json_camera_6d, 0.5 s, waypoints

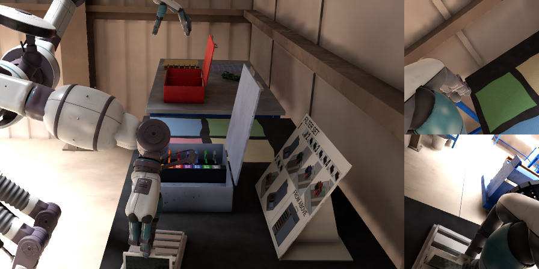R -127 258 1042, -3 95 30, -22 29 -93, 0, tips 21 47 153, 25 68 155, 9 54 82. L -136 -455 2015, -3 94 34, -100 -2 -4, 119, tips 21 13 152, 30 -130 154, 6 -130 154. Base. Camera 1535, 3 -94 -34
{"right": {"position": [-0.127, 0.258, 1.042], "rotation": [0.976, 0.092, -0.199, -0.217, 0.287, -0.933], "gripper": 0.000, "thumb": [0.021, 0.047, 0.153], "index": [0.025, 0.068, 0.155], "middle": [0.009, 0.054, 0.082]}, "left": {"position": [-0.136, -0.455, 2.015], "rotation": [0.035, 0.337, -0.941, -0.999, -0.015, -0.042], "gripper": 0.119, "thumb": [0.021, 0.013, 0.152], "index": [0.030, -0.130, 0.154], "middle": [0.006, -0.130, 0.154]}, "base": [0.000, 0.000, 0.000]}

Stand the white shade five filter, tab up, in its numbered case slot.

{"right": {"position": [-0.125, 0.159, 1.015], "rotation": [0.978, 0.094, -0.188, -0.207, 0.287, -0.935], "gripper": 0.000, "thumb": [0.023, 0.063, 0.147], "index": [0.027, 0.052, 0.149], "middle": [0.009, 0.055, 0.078]}, "left": {"position": [-0.136, -0.455, 2.015], "rotation": [0.035, 0.337, -0.941, -0.999, -0.015, -0.042], "gripper": 0.119, "thumb": [0.021, 0.013, 0.152], "index": [0.030, -0.130, 0.154], "middle": [0.006, -0.130, 0.154]}, "base": [0.000, 0.000, 0.000]}
